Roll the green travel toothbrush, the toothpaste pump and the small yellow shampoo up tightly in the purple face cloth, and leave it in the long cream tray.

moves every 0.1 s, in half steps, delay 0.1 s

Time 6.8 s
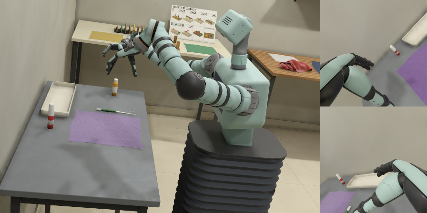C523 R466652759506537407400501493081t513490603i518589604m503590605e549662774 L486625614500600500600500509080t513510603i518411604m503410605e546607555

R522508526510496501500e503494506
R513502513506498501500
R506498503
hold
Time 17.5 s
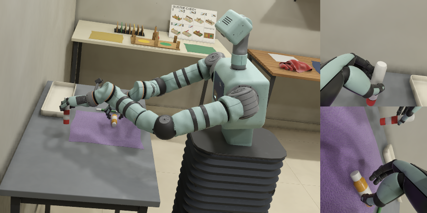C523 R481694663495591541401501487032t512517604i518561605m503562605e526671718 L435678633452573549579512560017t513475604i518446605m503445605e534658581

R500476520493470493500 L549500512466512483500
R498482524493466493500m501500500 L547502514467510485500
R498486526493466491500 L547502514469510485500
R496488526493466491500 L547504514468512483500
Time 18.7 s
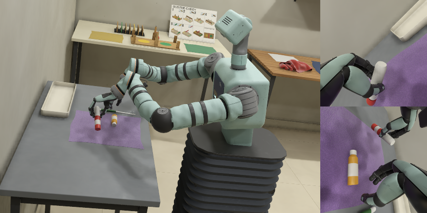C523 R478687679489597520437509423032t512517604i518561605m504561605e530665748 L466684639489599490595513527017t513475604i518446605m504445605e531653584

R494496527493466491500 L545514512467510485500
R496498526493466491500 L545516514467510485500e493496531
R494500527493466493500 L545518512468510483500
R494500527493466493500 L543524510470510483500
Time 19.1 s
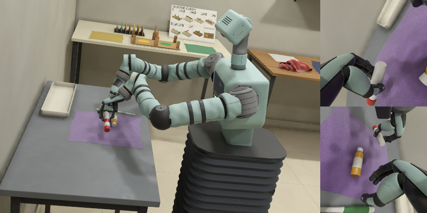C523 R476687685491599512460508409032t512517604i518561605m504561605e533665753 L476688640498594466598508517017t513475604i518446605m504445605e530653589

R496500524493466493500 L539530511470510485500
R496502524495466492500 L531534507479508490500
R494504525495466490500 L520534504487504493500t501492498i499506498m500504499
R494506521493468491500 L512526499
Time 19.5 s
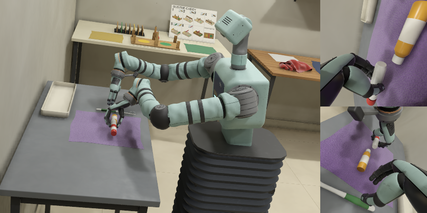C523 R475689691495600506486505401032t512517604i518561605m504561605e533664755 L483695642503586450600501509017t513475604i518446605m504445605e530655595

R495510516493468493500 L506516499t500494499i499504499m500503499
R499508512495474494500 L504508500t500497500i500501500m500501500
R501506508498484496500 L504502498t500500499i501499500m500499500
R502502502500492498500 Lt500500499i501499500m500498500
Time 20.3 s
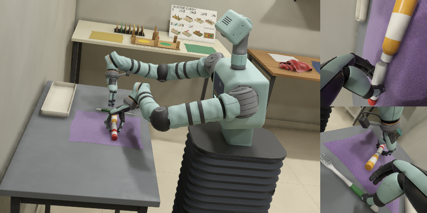C523 R474691694500600499509499400032t512517604i518561605m504561605e531663752 L484699642504585448600500509023t513478604i518443605m504442605e531658596

Lm500495500
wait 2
Li499500500
hold
L502486498
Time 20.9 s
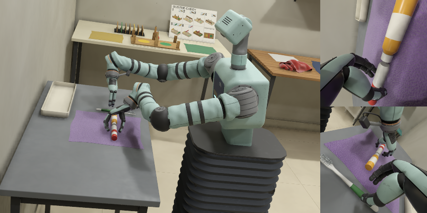C523 R474691695500600499509499400032t512517604i518561605m504561605e531663752 L484699642504585448600500509036t513485604i518436605m504436605e531658596

L504472498t500501500m500499500
L509456487504500502500
L516444472510500501500e494462454
L528444449520500502500e501452420
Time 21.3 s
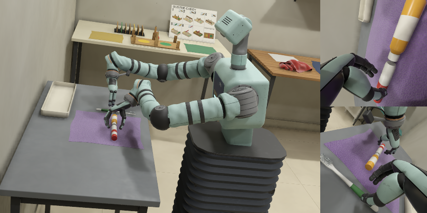C523 R474691695500600499509499400032t512517604i518561605m504561605e531663752 L484694641504586449600501509037t513485604i517436605m504436605e530655594

L538450428526498502500e519468394
L545458416528498501500e538490384
L546464411530500501500e552502383
L546468409530500501500e566506386
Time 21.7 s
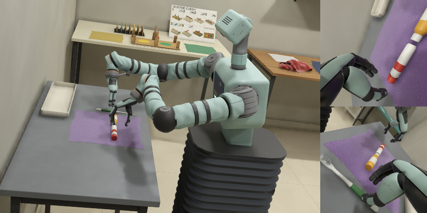C523 R474691695500600499509499400032t512517604i518561605m504561605e531663752 L491684627502594466600501509037t513486604i517436605m504435605e534648572

L546470409528498501500e580506390
L544472412528498501500e593508399
L545474416528500501500e601512413
L536480432520500502500e584508434
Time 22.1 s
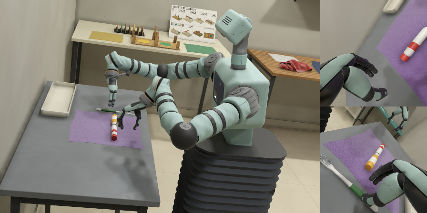C523 R474691694500600499509499400032t512517604i518561605m504561605e531663752 L501678609500599488600501509037t513486604i517436605m504435605e551650548

L524486454514498501500e559500459
L510492477
L503496494502500500500
hold
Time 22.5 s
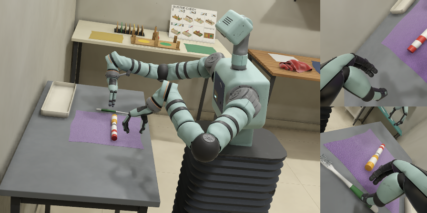C523 R474691694500600500509500400032t512517604i518561605m504561605e531663752 L506675598499600500600501509037t513486604i517436605m504435605e565650537

hold
hold
hold
R502498502 L500498502
R500498504
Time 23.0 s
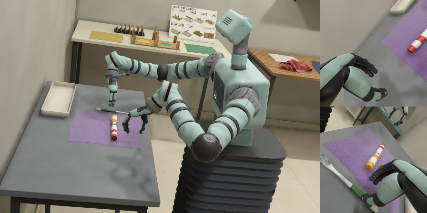C523 R474691694500600500509500400032t512517604i518561605m504561605e531663752 L506675598499600500600500509037t513486604i517436605m504435605e565650537

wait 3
Rt500499501i500502501
Rt500494501i499509502m500493497
Rt500484501i497516501m500482483
Rt501478499i496523498m501476467
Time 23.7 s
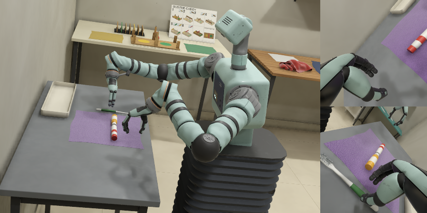C523 R474691695500600500509500400034t512516605i517564606m504560605e531663752 L505675598499600500600500509037t513486604i517436605m504435605e565650537

Rt500479498i496518497m501483462
Rt501485497i498513497m501493474
Rm500498490
Rm500500496
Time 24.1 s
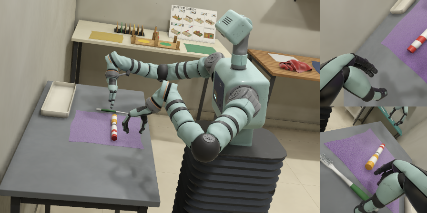C523 R474691695500600500509500400056t512493604i513587604m505537566e531663752 L505675598499600500600500509037t513486604i517436605m504435605e565650537

Rt500499500
hold
hold
R504502500t500506501i500495501
R504508500t500510499i500488497
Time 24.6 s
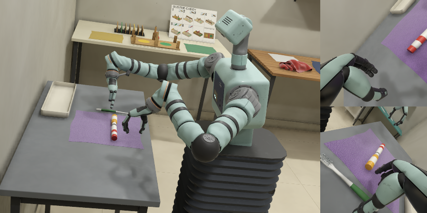C523 R474691695500600500509500400061t513489603i513589604m505537562e531663752 L505675598499600500600500509037t513486604i517436605m504435605e565650537

R502512502500498500500t500514494i500483489
R502514502t500514488i500485487
R504516500502498500500t500511488i500490490
R504516502t500510491i500490496
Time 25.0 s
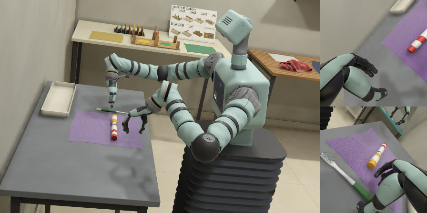C523 R474694695500600500510500401037t513504599i513571595m505537562e531665751 L505675598499600500600500509037t513486604i517436605m504435605e565650537

R504516502500498502500t501510496i501491499
R504518502t501509499i501495500
R502522502t500504500i500497500
R502526500i500499500
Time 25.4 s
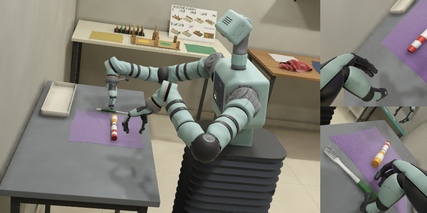C523 R474699695500600500512500401021t514516591i514561591m505537562e532667751 L505675598499600500600500509037t513486604i517436605m504435605e565650537

R502520500
R502512500t500501500i500497500
R504506500t501504500i501495500
hold
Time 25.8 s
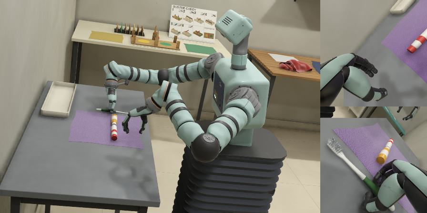C523 R474704695500600500512500401018t513518591i514560591m505537562e533669750 L505675598500600500600500509037t513486604i517436605m504435605e565650537

R502498502t501504499i501495500
Ri500495500
Rt500503500i500495500
Ri500495500
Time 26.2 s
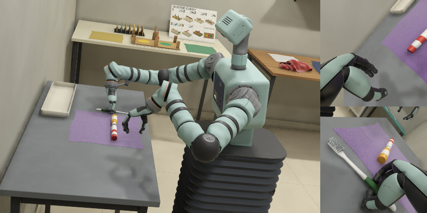C523 R475704695500600500512500401011t515522590i515554591m505537562e534669750 L506675598499600500600500509037t513486604i517436605m504435605e565650537

Rt500503500i501495500
Rt500504500i500495500
Rt500504500i500495500
Rt500500499i500499499
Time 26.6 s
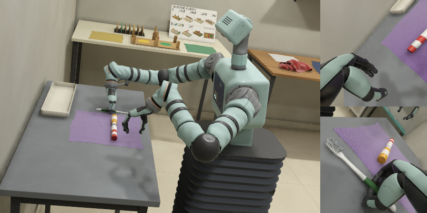C523 R475704695500600500512500401005t515525591i515549592m505537562e533669750 L505675598499600500600500509037t513486604i517436605m504435605e565650537

Rt500503498i500497498m500500499
Rt500506497i501495497m500500497
R502486500t501506497i501494497
R502474500t501507497i501493497m500500497
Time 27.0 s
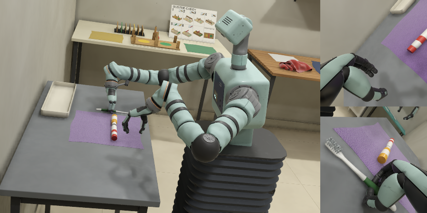C523 R474705695500600500512500401004t514526590i515548591m505537561e533669750 L505675598500600500600500509037t513486604i517436605m504435605e565650537

R502460500m500500497
R502452500t501507498
R502466502m500500497
hold
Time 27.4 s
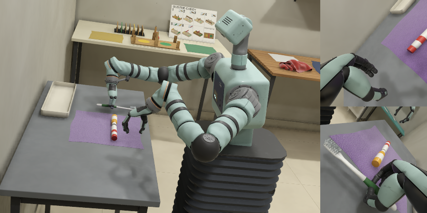C523 R474697695499600500511500401003t515526590i515547591m505537557e532666751 L505675598499600500600500509037t513486604i517436605m504435605e565650537

hold
Rm500500498
R504496498
R506492495500506500500
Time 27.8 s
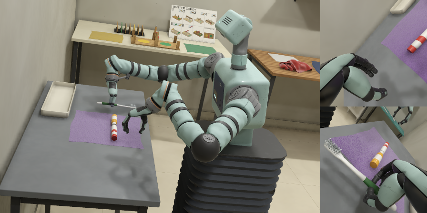C523 R474696695500600500512500401003t515526590i515547591m505537555e532665752 L505675598500600500600500509037t513486604i517436605m504435605e565650537

R507488491500514500500m500501498
R511486485500522500500e508510503
R516484476498530500500
R520488472500536500500
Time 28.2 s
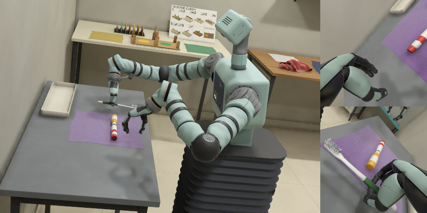C523 R476694692500600501499501400004t515526590i515547591m505538553e533666753 L505675598499600500600500509037t513486604i517436605m504435605e565650537

R520490472500536500500
R520492472500536500500
R519492470500536500500
R519492470498536500500
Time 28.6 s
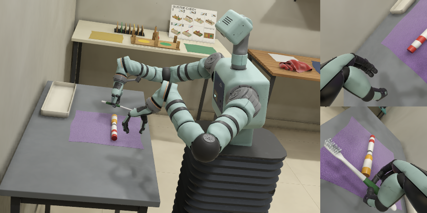C523 R480692686500600501471501404004t515526590i515547591m505538552e536668755 L506675598500600500600500509037t513486604i517436605m504435605e565650537

R519494470498536500500
R519496470500536500500
R519496470500536500500
R519496470500536500500e498512482
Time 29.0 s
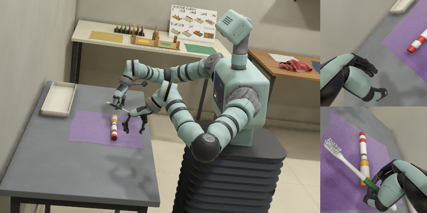C523 R483692679500600501446501416004t515526590i515547591m505538552e536669755 L505675598500600500600500509037t513486604i517436605m504435605e565650537

R521498470500534500500
R521500470500536500500
R519500470500536500500 L502498502
R519500470500536500500
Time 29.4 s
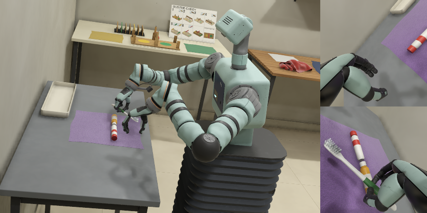C523 R487692672501600501425501434004t515526590i515547591m505538552e536671751 L506675598499600500600500509037t513486604i517436605m504435605e565650537

R519500470500536502500
R519502470500536502500
R520506472500536500500
R518508472500536500500
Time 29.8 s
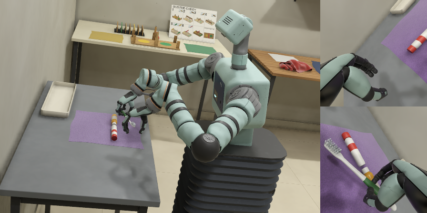C523 R491693665500600501410501457004t515526590i515547591m505538552e533673744 L505675598499600500600500509037t513486604i517436605m504435605e565650537

R518510472500536500500
R518516476498534500500
R514522479498532502500
R511528485500524500500
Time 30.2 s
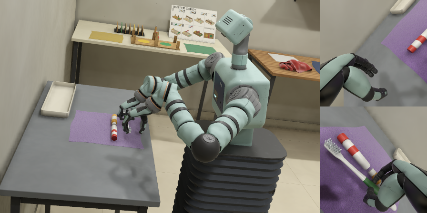C523 R494697659500600500402500482004t515526590i515547591m505538552e532676734 L505675598500600500600500509037t513486604i517436605m504435605e565650537

R507530493500514500500
R504524500500506500500
R502514502500502500500t500505498i501495497
R502506502t500502499i500498499
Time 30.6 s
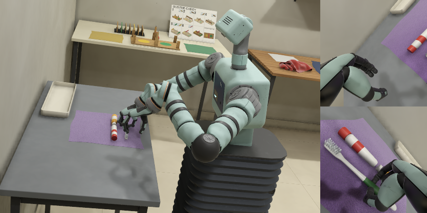C523 R495703658501600500400501492004t515526590i515547591m505538552e534680730 L505675598499600500600500509037t513486604i517436605m504435605e565650537

R502502502t500499500i500501500
Rt500499500i500501500
Rt500498500i500502500
Rt500497500i500502500
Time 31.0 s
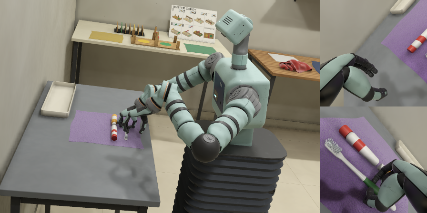C523 R495704658500600500400501492006t514525591i515549592m505538552e535681730 L505675598499600501600500509037t513486604i517436605m504435605e565650537

Rt500495501i499504500
Rt500497500i499505500m500500502
R502496502t500500499m500499505 L502498504
R502486502 L503504516
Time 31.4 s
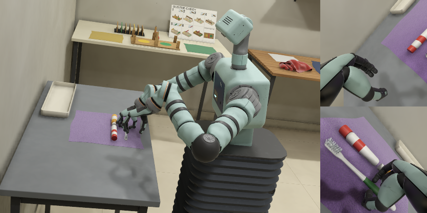C523 R495704658501600500400501492012t514521591i515554592m505538553e535681730 L505675598499600500600500509037t513486604i517436605m504435605e565650537

R502474504t500499500i500504500m500500505 L505514534
R505456512t499493501i499509499m500500505 L509526555
R508444525t499492502i499509500m500500505 L511536573
R515448551t499494501 L511544579
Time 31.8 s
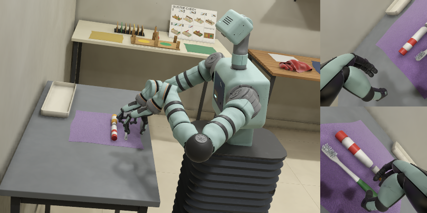C523 R496697659500600500400500492018t514518591i514560591m505537560e534680730 L507681607500600500600500509037t513486604i517436605m504435605e560653541

R521460574500498500500t500497499 L511546573
R526476588t500499499 L511540555
R526490588 L507528535
R520502566 L505514516
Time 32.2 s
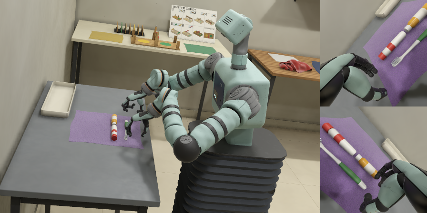C523 R500691675500600499400500491024t514514591i513564592m505537562e536679742 L508690621500600500600500509037t513486604i517436605m504435605e552661552

R514508543
R508506519
R503500506502500500500
hold
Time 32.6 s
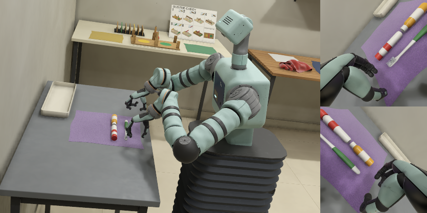C523 R503692683500600500400500491024t513514591i513564592m505537562e542679752 L509692622499600500600501509037t513486604i517436605m504435605e552663553

R502498500
hold
Rt500499503i500503504m500500504
Rt501493510i500511511m499501517
Rt501484513i502519512m498524537
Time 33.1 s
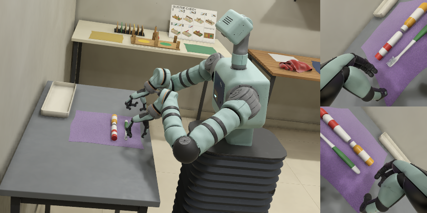C523 R503692683500600500400500491026t513513592i513566594m505537564e542679752 L509692622499600500600500509037t513486604i517436605m504435605e552663553

Rt499479510i503521508m499546538
Rt501482504i504513503m499545526
Rt499490500m500531508
Rt499496499i502501500m500516500
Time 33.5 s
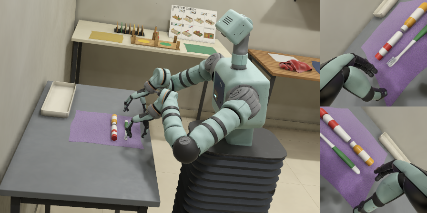C523 R503692683500600500400500491079t514492604i516589604m503578606e542679752 L509692622499600500600500509037t513486604i517436605m504435605e552663553

Rm500509499
Rt499503501i501497501m500497500
R502500500t500509501i500491501m500489500 L502500502
R502502500t500511501i500488501m500488500 L500504502
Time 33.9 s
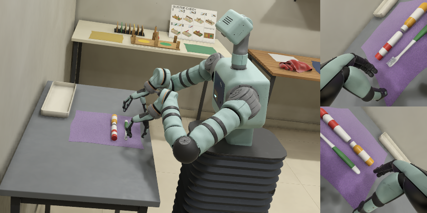C523 R503692683500600500400500491081t513491604i518587605m504586605e542679752 L509692622499600500600501509037t513486604i517436605m504435605e552663553

R502506500t500512501i500489500m500489500 L500506500
R502508500t500511500i500491500m500488500 L502508500
R502508500t500510500i500490500m500489500 L502510500
R502510500t500510500i500491500m500495500 L500510502
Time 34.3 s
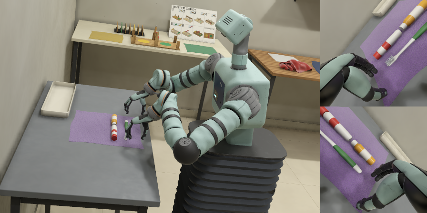C523 R503694683500600500400500491054t513505605i518573606m504570606e543680752 L509694622500600500600500509037t513486604i517436605m504435605e553664553

R502510500t500499500i500502500 L500510502
R502508500t500507499i500497499m500496499 L502510502500500498500
R502508500t500500499m500498500 L502510500
R502510502t500503500m500498500 L502510500
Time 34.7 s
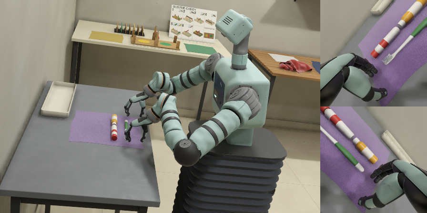C523 R503697683500600500400500491043t513511605i518568605m504565605e544681752 L508697622500600500600499509037t513486604i517436605m504435605e553666554

R502512500t500505500i500497500m500498500 L502510502
R502512500t501514498i500492499m500495499 L502512502
R502512500t500502500i500499500m500499500 L502512500
R502508500t499500500i500499500m500498500 L502510500t500498500i500503500m500503500
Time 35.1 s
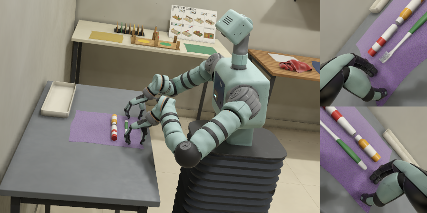C523 R503700683500600500400500491030t513519604i518561605m504562605e546682752 L508700622501600500600499509037t513486604i517436605m504435605e554668554

R504504502t499501501i500497501m500496501 Lt500495500i500505500m500505500
R506502501i500497501 L506502501i500505500
R508502501i500496500m500496500 L510502501i500505500m500505500
R512502501t499504500i500494500m500495500 L512502501t500497500i500506500m499505500
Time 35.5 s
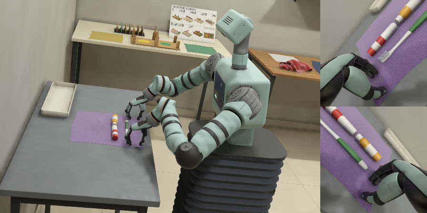C523 R503701683500600500400500491025t513521604i518560606m504558605e546683753 L509701622500600500600500509029t513482604i517440605m504439605e555669554

R514502501t500504500m500495500 L512502501t500497500m499505500
R514502501i500495500m500495500 L514502501i500506500m500505500
R514502503t500503500i500494500m500495500 L514502501t499497500i500506500m500505500
R512502503t500503500i500494500m500495500 L514502501t499497500i500506500m500505500
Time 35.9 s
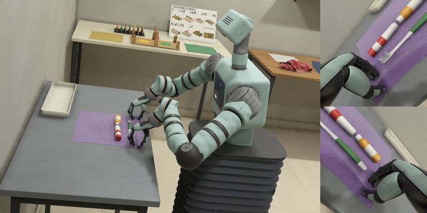C523 R505701683500600500400500491015t513526604i518555605m504553605e547683753 L511701622500600500600500509021t513479604i517445606m503445605e556669553

R510502501t499503500i500494500m500495500 L512502501t499497500i500506500m500505500
R510502501t499503500i500494500m500495500 L510502501t500497500i500506500m500505500
Rt499503500i500494500m500495500 Lt500497500i500506500m500505500
Rt500503500i500494500m500495500 L504500502t500496500i500506500m500505500
